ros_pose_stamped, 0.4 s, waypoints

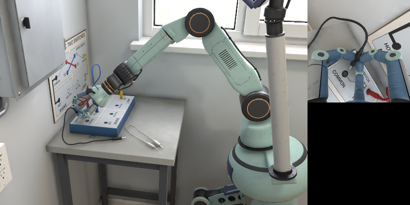R 654 96 882, 72 35 -60, 53 -83 15, 8, tips 0 -16 131, 10 5 130, -6 5 131. Base. Camera 167 1156 1465, 15 -89 -43, -99 -17 1
pose: {position: {x: 0.6538, y: 0.0956, z: 0.8818}, orientation: {x: -0.848, y: -0.283, z: -0.444, w: 0.060}}
gripper: {position: 0.0075}
thumb: {thumb_x: 0.0000, thumb_y: -0.0165, thumb_z: 0.1312}
index: {index_x: 0.0097, index_y: 0.0051, index_z: 0.1299}
middle: {middle_x: -0.0057, middle_y: 0.0055, middle_z: 0.1307}
base: {forward: 0.0000, left: 0.0000, turn_left: 0.000}

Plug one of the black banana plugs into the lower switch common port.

pose: {position: {x: 0.6458, y: 0.0910, z: 0.8777}, orientation: {x: -0.850, y: -0.278, z: -0.442, w: 0.062}}
gripper: {position: 0.0000}
thumb: {thumb_x: 0.0000, thumb_y: -0.0057, thumb_z: 0.1236}
index: {index_x: 0.0101, index_y: -0.0008, index_z: 0.1279}
middle: {middle_x: -0.0038, middle_y: -0.0046, middle_z: 0.1258}
